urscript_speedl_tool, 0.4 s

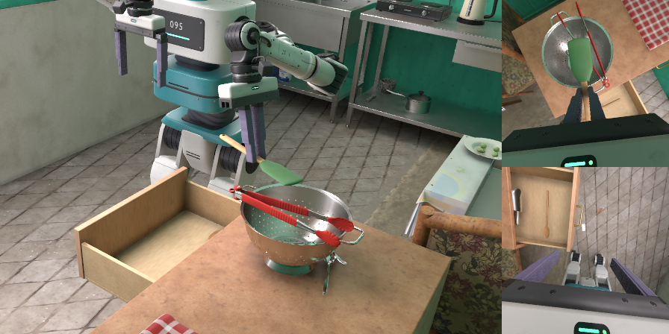R -260 480 1365, 0 100 0, -84 0 54, 128. L 49 534 1043, 18 96 -23, -79 0 -61, 15. Camera 1597, 3 47 88, 100 -7 0

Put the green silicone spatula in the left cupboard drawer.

speedl(in_tool([0.000, 0.000, 0.000, 0.00, 0.00, 0.00]), a=5) # right
rq_move(0) # right
speedl(in_tool([-0.208, 0.086, -0.044, -0.21, 0.00, 0.67]), a=5) # left
rq_move(255) # left
